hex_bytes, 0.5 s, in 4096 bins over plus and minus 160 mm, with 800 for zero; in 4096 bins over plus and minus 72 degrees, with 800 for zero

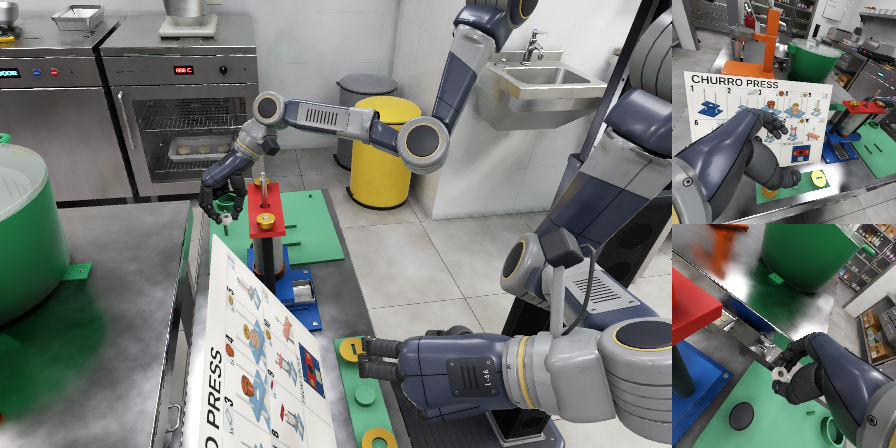R -211 525 744, 1 99 -14, -95 -3 -31, 17, tips 15 31 124, 24 63 125, 6 63 125, -10 42 56, -22 42 51. L 90 392 315, -20 67 72, 96 0 27, 59, tips 15 -9 124, 23 -84 125, 6 -84 125, -10 -41 66, -21 -39 60. Base. Camera 643, 2 59 81, 100 -4 0

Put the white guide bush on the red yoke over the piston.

9DB6D82A47C27F0A2AF9D8008008008008008008008008008008008008008008007FD8037FC800800800623800800800800800800800800800800800800800800800800800800
